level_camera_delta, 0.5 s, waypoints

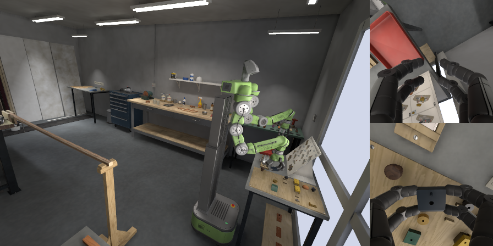R 783 720 1136, 0 100 0, 100 0 -4, 37, tips 18 -26 131, 18 27 130, -18 27 130, -18 -26 130. L 1081 591 1581, -1 100 0, 89 1 46, 26, tips 18 21 146, 18 -21 147, -18 -21 147, -18 21 147. Base. Camera 766, 3 32 95, 100 -8 0

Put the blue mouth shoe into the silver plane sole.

R500499536501417500485t500514494i500479490m500479491r500520490 L500500500500500500499t500500500i500500500m500500500r500500500 B500500500
